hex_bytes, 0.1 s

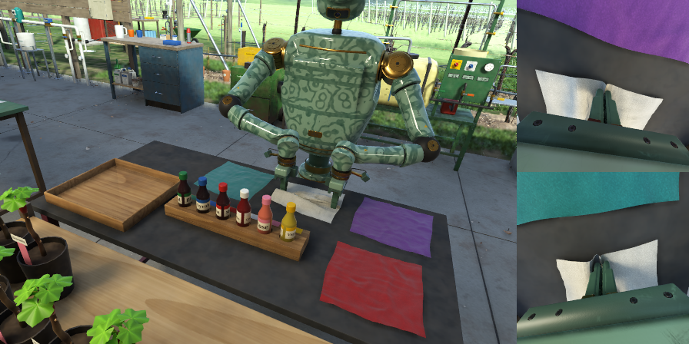R 134 652 1062, 1 100 0, 41 0 91, 2. L 318 652 980, -1 100 0, -43 0 -90, 2. Base. Camera 666, 3 48 88, 100 -5 0

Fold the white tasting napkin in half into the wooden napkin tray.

7FF8017A0800800800FFF7FF8017A0800800800FFF800800800
